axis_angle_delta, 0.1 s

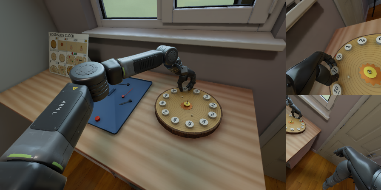R 300 -380 361, 0 0 -100, 100 0 0, 96, tips 15 -12 123, 21 106 124, 4 106 125, -13 107 122, -28 104 102. L 712 134 49, 0 0 -100, -76 65 0, 24, tips 15 -27 124, 24 -65 125, 6 -67 125, -10 -43 56, -22 -41 51. Base. Head 29 30. Camera 174 42 466, 64 41 -65, 47 -88 -10

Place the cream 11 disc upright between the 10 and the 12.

right position: 0.0 0.0 0.0
left position: 0.0 0.0 0.2; gripper: 2.5; thumb: 0.0 0.1 0.0; index: 0.0 -0.2 0.0; middle: 0.0 -0.1 0.0; ring: 0.0 0.0 0.0; little: 0.0 0.0 0.0
base: 0.0 0.0 0.0
head: -0.1 0.0
